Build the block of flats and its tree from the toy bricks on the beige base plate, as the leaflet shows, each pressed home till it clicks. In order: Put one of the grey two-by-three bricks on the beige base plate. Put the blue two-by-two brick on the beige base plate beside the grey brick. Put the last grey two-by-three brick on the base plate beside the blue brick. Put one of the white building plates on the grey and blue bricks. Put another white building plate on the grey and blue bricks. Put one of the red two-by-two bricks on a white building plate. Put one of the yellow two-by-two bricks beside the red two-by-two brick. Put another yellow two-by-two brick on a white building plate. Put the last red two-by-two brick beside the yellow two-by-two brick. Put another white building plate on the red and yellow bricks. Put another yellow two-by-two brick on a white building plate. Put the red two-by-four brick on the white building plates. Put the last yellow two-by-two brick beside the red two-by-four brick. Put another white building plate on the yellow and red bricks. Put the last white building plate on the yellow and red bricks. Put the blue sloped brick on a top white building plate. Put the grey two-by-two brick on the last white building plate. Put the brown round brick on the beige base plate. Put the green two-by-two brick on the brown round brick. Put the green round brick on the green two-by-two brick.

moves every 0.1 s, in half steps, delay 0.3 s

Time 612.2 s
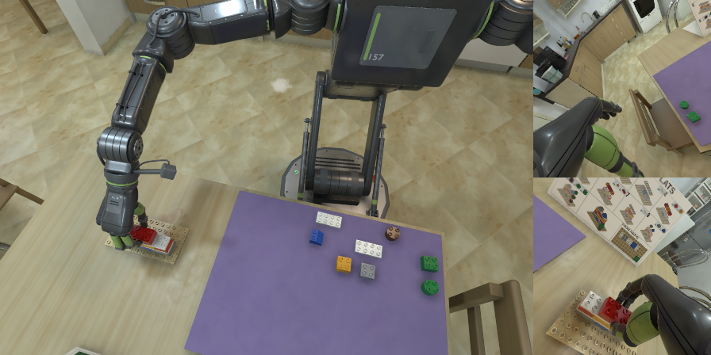C557 R423662316499600498474498403026t515526624i523567625m506567625r490543556l478542551e444601413 L637607312500600500511500599096t515512623i521394624m504394625r487393622l472396602e698593372

R498498504
R498500504
R502502504
R502510502
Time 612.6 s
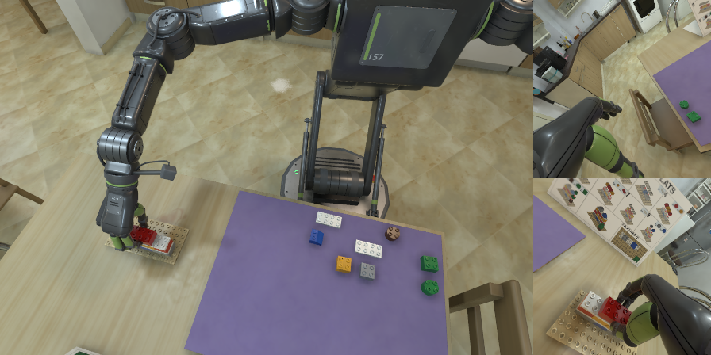C557 R423662315499600498474498403026t515526624i523567625m506567625r490543556l478542551e444601413 L637607312500600500511500599096t515512623i521394624m504394625r487393622l472396602e698593372

R502516502
R502522504502500500500
R502530504504500500500t503530489i498484495m499486495
R502536504t504531489i498483495
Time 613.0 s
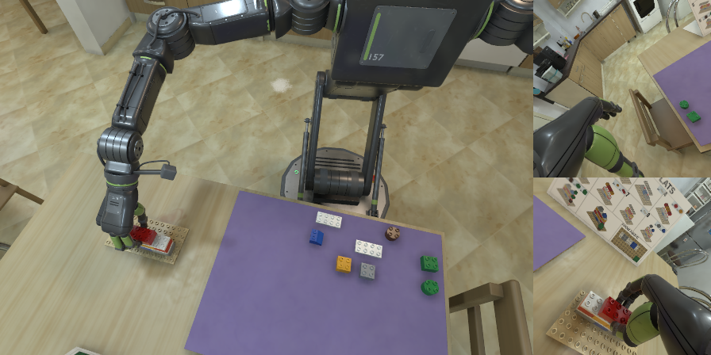C557 R423662315499600498474498403026t515526624i523566625m506566625r490543556l478542551e444601413 L637607312500600500511500599096t515512623i521394624m504394625r487393622l472396602e698593372

R500538504t504532488m500485495
R500536504t504533488
hold
R502536504
